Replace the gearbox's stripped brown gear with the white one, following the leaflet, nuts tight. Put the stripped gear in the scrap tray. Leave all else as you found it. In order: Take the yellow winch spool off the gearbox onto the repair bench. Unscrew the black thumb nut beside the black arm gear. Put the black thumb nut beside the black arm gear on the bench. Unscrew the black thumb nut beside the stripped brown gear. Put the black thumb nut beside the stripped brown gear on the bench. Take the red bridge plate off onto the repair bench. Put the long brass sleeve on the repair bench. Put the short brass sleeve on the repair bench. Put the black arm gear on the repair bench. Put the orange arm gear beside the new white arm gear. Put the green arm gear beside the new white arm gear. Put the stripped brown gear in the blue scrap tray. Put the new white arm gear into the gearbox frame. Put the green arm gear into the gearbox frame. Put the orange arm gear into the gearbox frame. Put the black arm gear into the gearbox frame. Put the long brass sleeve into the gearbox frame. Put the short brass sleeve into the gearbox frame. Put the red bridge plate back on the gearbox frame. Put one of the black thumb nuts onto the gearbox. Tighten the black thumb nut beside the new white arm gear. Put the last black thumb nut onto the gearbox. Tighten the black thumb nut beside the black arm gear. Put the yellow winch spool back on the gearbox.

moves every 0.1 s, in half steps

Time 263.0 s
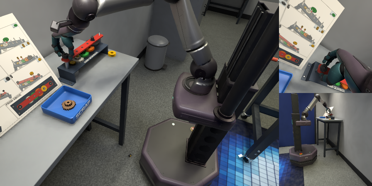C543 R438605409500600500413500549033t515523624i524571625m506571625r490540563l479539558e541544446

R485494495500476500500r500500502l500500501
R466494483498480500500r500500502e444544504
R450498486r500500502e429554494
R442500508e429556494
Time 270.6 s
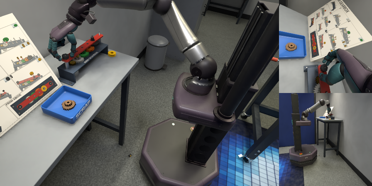C543 R438606409500600500415500447032t516523624i524571625m506571625r490540566l478539559e538565472

hold
Rt499504500i500495500m500495500
hold
hold
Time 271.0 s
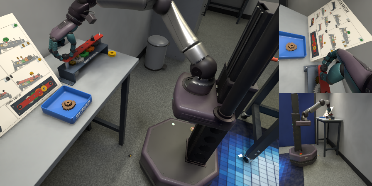C543 R438606409500600500415500447025t515526624i524567625m506566625r490540566l478539559e538565472

Rt500503500i500495500m500495500
Rt500503500i500495500m500495500
Rt500503500i500495500m500495500
Rt500504500i500500499m500501500
Rt501504499i499497499m500497499
Rt501511497i499494498m500494497r500500497l500500498
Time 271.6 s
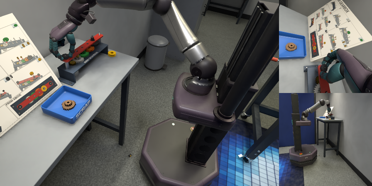C543 R438606409500600500415500447019t515529624i524564625m506564626r490540566l478539559e538565472

Rt502516495i499490498m500490496l501500497
R504500499500520500500r500500497
R504500499500562500500t501516495i499490497r500500497l501501497
R504500499502602500500i498491497r500500497e516416421
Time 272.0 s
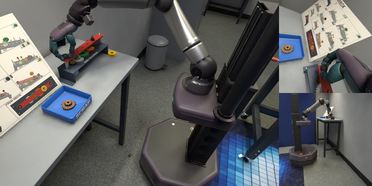C543 R438606409501600500407501463017t514530624i524562625m507563625r490540562l479540556e539562470

R504500499500626500500t502516495l500500498
R504500501500636502500m499490496r500500497l500500498e488428376
R505500503501638504500
R505500503503640504500e438490378
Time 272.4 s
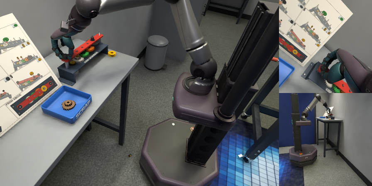C543 R438606408501600499407501537017t514530624i524562625m506562625r490540559l479540553e543546451

R505498503502640502500t504516495r500501498l500501498
R504498501502642502500
R504498501502640502500e387572389
R506498501504620501500t502518494i499493498m500493497r499501499l500501499
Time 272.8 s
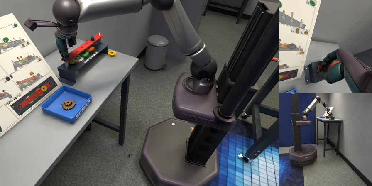C543 R438606409500600499462501592017t515529624i523561625m506561625r490541557l478541552e531548433

R506500501504578501500
hold
R506498501500514500500t503518495m499492497r500502499
Rt503512497i499495499m499494498
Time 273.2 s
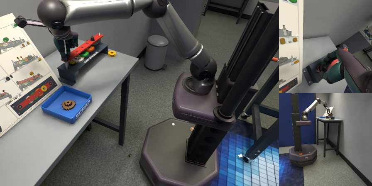C543 R438606408500600500485500599017t515530624i524562625m506562625r490543556l478542551e525553426

Rt503514496i499494498m500493497
Rt502510498i499496499m500495499
R505500503t500504499i500498499m500498499
Rt499499500i500501500m500501500r500499500
Rt500497500i500503500m500503500
Rt500496500i500505500m500505500
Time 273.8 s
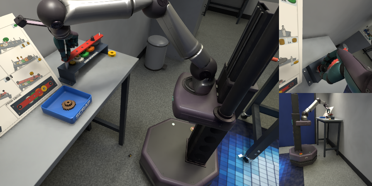C543 R438606408500600500486500599022t515527624i524564625m506564626r490543556l478542551e525553426

R504500501t500494500i500508500m500508500r500498503l500499501
Rt500496500i500506500m500506500r500498506l501498505
Rt500498500r500499505l500498504
Rr500500503l501498504
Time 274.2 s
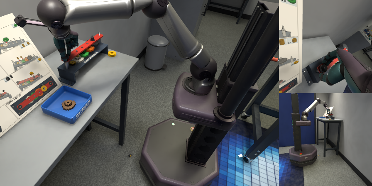C543 R438606408500600500486500599033t515522624i524571625m506571626r490541561l478540555e525554426

Rr500500502l500499504
R504500501500494500500r500500502l501500504
R502500502500460500500r500500502
R503500504500416500500r500500502e535476558
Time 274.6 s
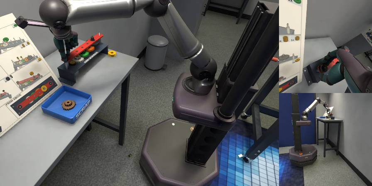C543 R438606408500600500474500597033t515522624i524571625m506571626r490541563l479539559e526553427

R505500503500382500500r500500502l500500501
R507500503498366500500r500500502e562472601
R506500499498360500500
R506500499498358502500e542516620
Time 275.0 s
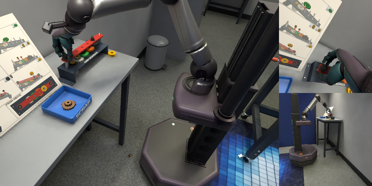C543 R438606408502600500415501553033t515522624i524571625m506571625r490541566l479539560e538545442

R504500499498356502500
R505496503499362504500e493578632
R503494505497398505500
hold
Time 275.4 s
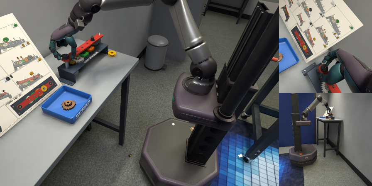C543 R438606409501600501401501486033t515522624i524571625m506571625r490541566l479539560e543551461

hold
hold
hold
hold
Rt500505500i500495500m500495500
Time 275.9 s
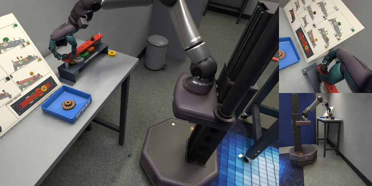C543 R438606409500600500402500481033t515522624i524571625m506571625r490541566l479539560e543554464

hold
Rt500505500i500495500m500494500
Rt500504500i500494500m500494500
Rt500504500i500495500m500495500
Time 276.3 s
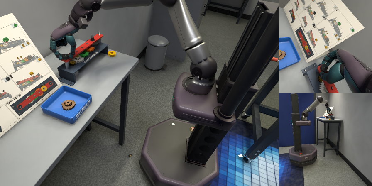C543 R438606409500600500402500481022t515528624i524565626m506564626r490541566l479539560e543554464

Rt500504500i500494500m500494500
Rt500502499i499498499m500498499
Rt501509497i499495498m500495497r500500499l500500498
Rt501516495i498492497m500492496r500500497l501500497
Rt502518495i498491497m500491496
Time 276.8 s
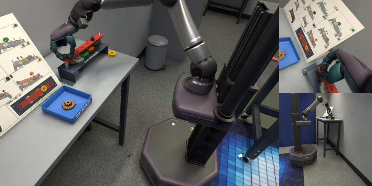C543 R438606409500600500402500481017t515530624i524563625m506562625r490541564l479539558e543554464

R504500501500520500500i498491497r500500497l501501497
R504500499500562500500m499491496r500500497
R504500499500602500500l500500498e477456399
R504500499500628500500r500500497l500500498
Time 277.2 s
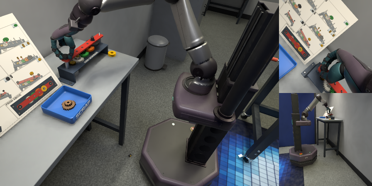C543 R438606408501600499401501517017t514530624i524562625m506563625r490541561l479540555e544548456

R502500502500638502500e434494379
R503498504502642502500r500501497l500501498
R505498503502624502500
R507498503504582501500
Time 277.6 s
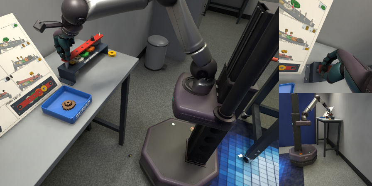C543 R438606408500600499439501579017t513530624i524561625m506563625r490541558l479541553e536545437

Rt505517494i499493498r499501498l500501498
Rt505515495i499494498m500491497
Rt505517495i499493498
Rt505517495i498492498r500501499
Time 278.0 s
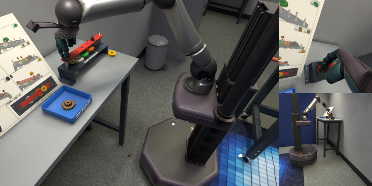C543 R438606408500600500448500586016t513530624i525562625m506562625r490542556l478542551e533547433

R504498501500504500500m500491496e469528500
R503500504498540500500e445546473
R503500504498578500500
R504500501500578500500
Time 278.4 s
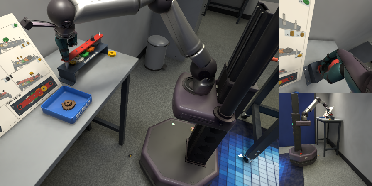C543 R438606408500600500471500596016t512530624i524561625m506562625r490543556l478542551e529550430

Rt507517495
hold
hold
R507500503500502500500
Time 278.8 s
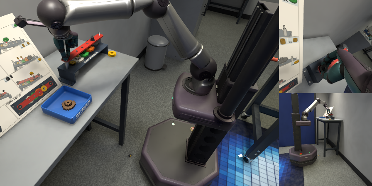C543 R438606408500600500485500599016t512530624i525561625m507562625r490543556l478542551e525553425

Rt509517494
hold
Rt505510497i499496498m499495498
Rt500501500i500499500m500499500
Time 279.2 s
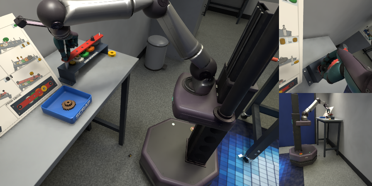C543 R438606408500600500486500599016t513530624i525561625m506562625r490543556l478542551e525553425

R505498503t499498500i500502500m500502500
Rt499496500i500504500m501504500
Rt500493500i500509500m500509500r500499502l500499501
Rt502493500i499509500m500507500r500499504l500499504
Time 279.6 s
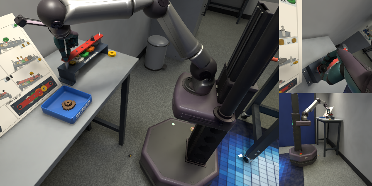C543 R438605409500600500486500599028t512524624i525568626m507568625r490542557l478541551e525553425

Rt502496500i499506500r500498507l500499503
Rt502500500i499501500l501499505
Rr500500503l500500503
Rr500500502l500500503
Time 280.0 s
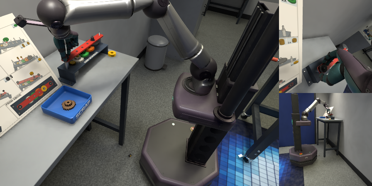C543 R438606409500600500486500599033t514523624i524571626m506571625r490541563l478540557e525553425

R504502501500480500500r500500502l500500502
R502502502498438500500r500500502e518486545
R502500502498398500500r500500502
R505498503498372500500l501500501e561466596
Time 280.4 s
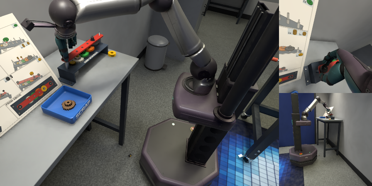C543 R437606409501600500451501587032t514523624i524571626m506571625r490541565l478540558e530549431

R506498501500362502500
R506500501500358502500l500499501e551500614
R506500501498358502500l500499501
R504498501498358502500e506564634
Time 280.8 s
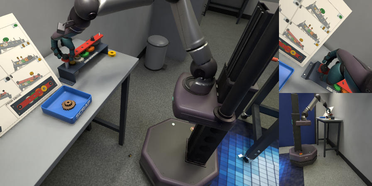C543 R438607408502600501403502525032t514523624i524571626m506571625r490541566l478539560e542545448

R505494503497378505500
R503494505497420505500
hold
hold
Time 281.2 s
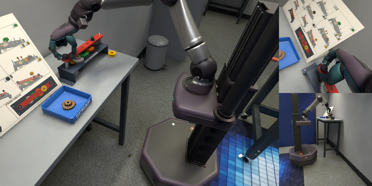C543 R438606409500600500402500481032t514523624i524571626m506571625r490541566l479539560e543552463

hold
hold
Rt501504501i500494500m500496501
hold
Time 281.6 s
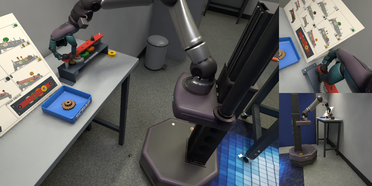C543 R438606409500600500402500481029t515525624i524568626m506569626r490541566l479539560e543553464

Rt500504500i500494500m500495500
Rt500506500i500494500m500494500
Ri500499500m500494500
Rt500505500m500494500
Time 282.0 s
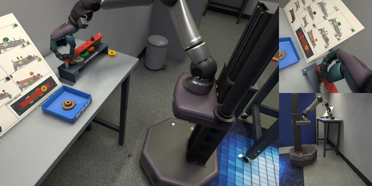C543 R438606409500600500402500481019t515529625i524565626m506563626r490541566l479539560e543553464

Rt500502499i499495499m500498499
Rt501509497i499491498m500495497r500500498l500500498
Rt501515495i498488497m499492496r500500497l501500497
Rt501517495m499491496
R504498501500504500500r500500497l501501497
R504500499500540500500r500500497
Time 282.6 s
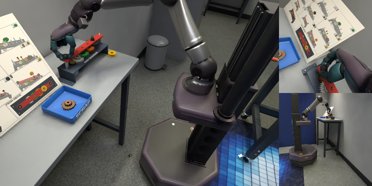C543 R438606409500600500402500481016t515531624i524563626m506562625r490540563l479539557e543553464

R504500499500584500500t502516495l501500498e481462418
R504500501500620500500r500500497l500500498
R503500504500636502500e446480379
R503498505502642502500t509516495i497490496r500501497l500500498
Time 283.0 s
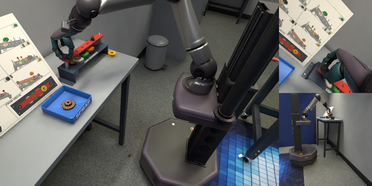C543 R438606409501600499407501536015t509532623i525562626m506562625r490540559l479540554e543544448

R504498501502638502500e405536389
R504498499502604502500t512516495m500495498r500501498l500501498
Rt515516495i498490497
hold
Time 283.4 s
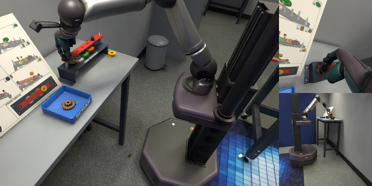C543 R438606409500600500445500584012t506533623i524562625m506559624r490541557l478541552e534546435

Rt517516495r499501499l500501499
Ri497488496m500497499
hold
Rt509508498i498493498m500499500
Rt501501500i500499500m500500499
Rt500498500i500502500m500502500r501500500
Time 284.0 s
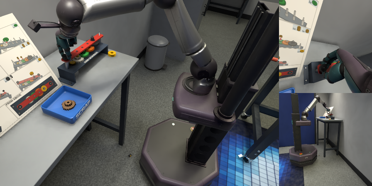C543 R438606409500600500448500585013t507533623i525562626m506558624r490542556l478542551e534547434

Rt501496500i500504500m500504500
R502498498500500500500t503491501i500510500m500510501r500500502l500499501
Rt507490501i499508500m500511501r500499504l500499503
Rt507494501i499505500m500509501l501497504
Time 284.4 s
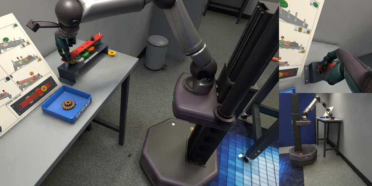C543 R438606408500600500448500585029t509525624i525571626m506567625r490542558l478541552e533547433

Rm500504501r500499506l501499505
Rt502501500i500499499m501500500
Rt501501500r500499505l500500503
Rr500500502
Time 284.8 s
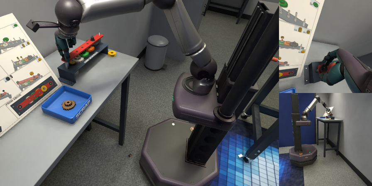C543 R438606408500600500448500585033t514523624i524571625m506571625r490541564l479539557e533547433

Rr500500502l500500502
R504500501500480500500
R502500502498438500500l500500502e516500546
R504500501498396500500
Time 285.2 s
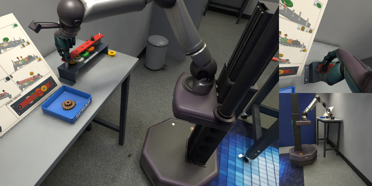C543 R438606408501600500438500579033t515523624i524571625m507571625r490541566l478539559e535546435

R505500503498372500500e540506604
R506500501498362502500
R504498501498358502500e503562632
R503494504499378504500
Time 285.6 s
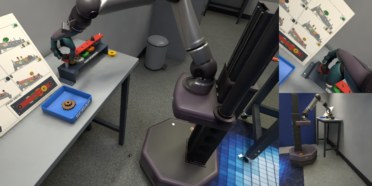C543 R438607408502600501401502516033t515523624i524571625m507571625r490541566l478539560e544546453

R501492506497420505500
hold
R504498501498486502500
hold
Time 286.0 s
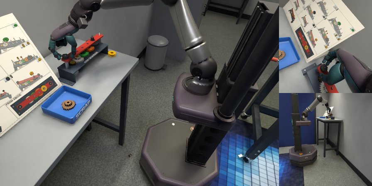C543 R438606409500600500402500481033t515523624i524571625m507571625r490541566l478539560e544552463

hold
Rt500504500i499497500m500496500
hold
Rt500504500i500496500m500496500
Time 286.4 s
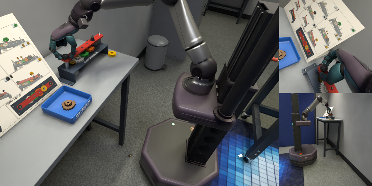C543 R438606409500600500402500480026t515526624i523568625m507567625r490541566l478539560e544552463

Rt500504500i500497500m500496500
Ri500497500m500496500
Rt500503500i500497500m500496500
Rt500504500i500497500m499500500
Rt500499500i500496500
Rt500501500i500501500m500499500
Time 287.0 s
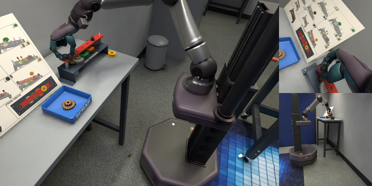C543 R438606409500600500402500481021t515529624i524564625m506564625r490541566l478539560e544552463

Rt501507498i499498499m500496499r500500499l501500499
Rt501513497i499495499m500493498r500500497l501500497
Ri499494499
R502498502500506500500t501512497m500493498r500500497l501500497
R502500502500540500500t501512496i499494498m500493497r500500497l501500497e480490463
